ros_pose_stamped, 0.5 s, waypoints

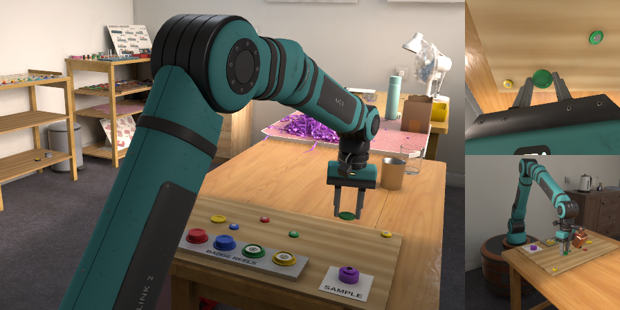R 815 -346 67, 0 0 -100, 0 100 0, 39. Camera -244 -292 508, 94 21 -29, 22 -97 3
pose: {position: {x: 0.8146, y: -0.3461, z: 0.0668}, orientation: {x: 0.000, y: -1.000, z: 0.000, w: 0.000}}
gripper: {position: 0.0391}

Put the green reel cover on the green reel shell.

pose: {position: {x: 0.6804, y: -0.1970, z: 0.0685}, orientation: {x: 0.000, y: -1.000, z: 0.000, w: 0.000}}
gripper: {position: 0.0332}
